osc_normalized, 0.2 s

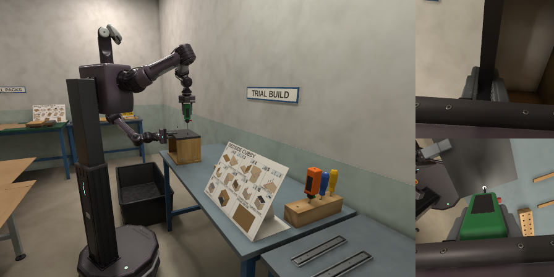R 457 -255 370, 2 2 -100, 71 -71 0, 42. L 478 -115 192, 86 -51 0, 0 0 -100, 16. Base. Camera -659 -1227 556, 79 56 -24, 58 -81 0

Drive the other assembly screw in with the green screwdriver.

[-0.003, 0.002, 0.020, 0.000, 0.000, 0.000, 0.42, -0.004, 0.001, 0.002, 0.000, 0.000, 0.000, 1.00, 0.000, 0.000, 0.000]
